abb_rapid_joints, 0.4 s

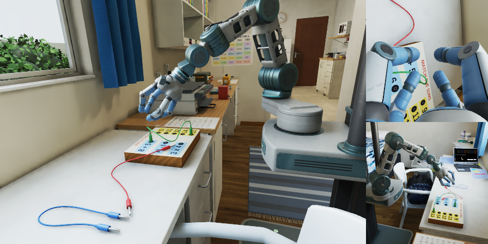R joints 66 -111 17 110 17 12 83, 568 146 951, 65 23 -72, 57 -78 26, 38, tips 0 -29 158, 28 0 157, 0 28 157, -29 0 157. Torso joints 529. Base. Camera 198 800 1140, 33 -90 -30, -94 -33 -5
MoveAbsJ [65.9,-110.6,17.0,109.7,17.3,11.8,82.5], vmax, fine, tool0;
g_MoveTo 37.7;
Set_thumb [0.0,-28.5,157.8];
Set_index [28.3,0.0,157.3];
Set_middle [0.0,28.1,157.5];
Set_ring [-28.8,0.0,157.2];
Set_torso [529.1];
Set_base [0.0,0.0,0.0];

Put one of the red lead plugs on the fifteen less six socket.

MoveAbsJ [49.3,-92.0,29.6,88.5,11.2,45.2,99.3], vmax, fine, tool0;
g_MoveTo 37.5;
Set_thumb [0.0,-28.6,157.8];
Set_index [28.0,0.0,157.2];
Set_middle [0.0,28.0,157.4];
